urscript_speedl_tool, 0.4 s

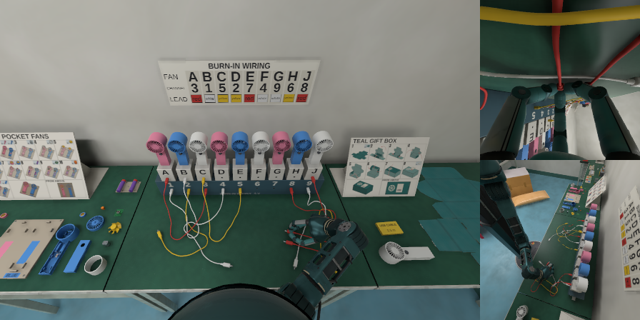R 202 739 334, -69 69 21, -58 -36 -73, 3, tips 0 -12 150, 12 7 150, -3 1 144. Base. Head 0 46. Camera 757, 0 72 70, 100 0 0

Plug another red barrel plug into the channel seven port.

speedl(in_tool([-0.034, 0.020, -0.039, 0.00, 0.00, 0.00]), a=5)
rq_move(252)
set_thumb([0.000, -0.002, 0.002])
set_index([0.007, 0.002, 0.006])
set_middle([-0.009, 0.005, 0.011])
set_base([0.000, 0.000, 0.000])
set_head([0.00, 0.00])
